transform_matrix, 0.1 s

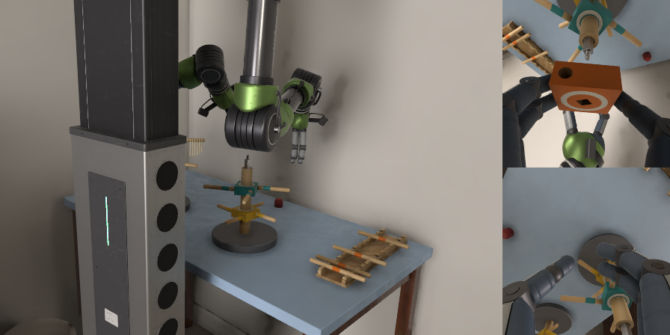R 422 -119 252, 1 1 -100, -80 -61 -1, 24, tips 0 -21 145, 12 20 147, -12 20 147. L 280 -26 332, 42 -32 -85, 60 80 0, 53, tips 0 34 144, 12 -37 146, -12 -36 146. Base. Camera -781 -800 582, 79 55 -26, 58 -81 4
right matrix: 0.606 -0.795 0.005 0.422 -0.795 -0.606 0.013 -0.119 -0.007 -0.012 -1.000 0.252; gripper: 0.024; thumb: 0.000 -0.021 0.145; index: 0.012 0.020 0.147; middle: -0.012 0.020 0.147
left matrix: -0.676 0.605 0.421 0.280 0.513 0.797 -0.320 -0.026 -0.529 -0.001 -0.849 0.332; gripper: 0.053; thumb: 0.000 0.034 0.144; index: 0.012 -0.037 0.146; middle: -0.012 -0.036 0.146
base: 0.000 0.000 0.000

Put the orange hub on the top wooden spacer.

right matrix: 0.607 -0.795 0.006 0.421 -0.795 -0.606 0.013 -0.119 -0.007 -0.013 -1.000 0.252; index: 0.012 0.019 0.147; middle: -0.012 0.019 0.147
left matrix: -0.675 0.611 0.414 0.286 0.514 0.791 -0.330 -0.029 -0.529 -0.010 -0.848 0.311; gripper: 0.039; thumb: 0.000 0.004 0.135; index: 0.012 -0.009 0.139; middle: -0.012 -0.008 0.139
